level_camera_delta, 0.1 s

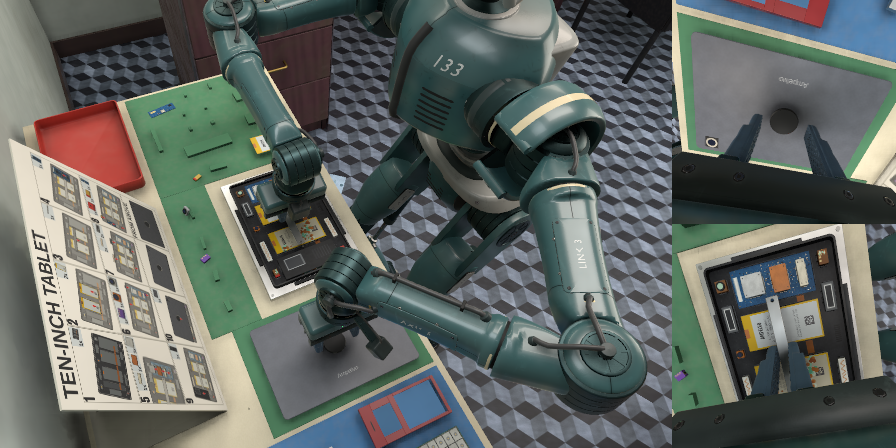R -50 801 556, -11 97 22, 90 0 44, 13. L 41 796 313, 0 100 1, -90 0 -43, 54. Base. Camera 1693, 4 83 55, 100 -5 0

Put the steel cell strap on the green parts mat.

R475483518500500500493 L500500500500500500500 B500500500
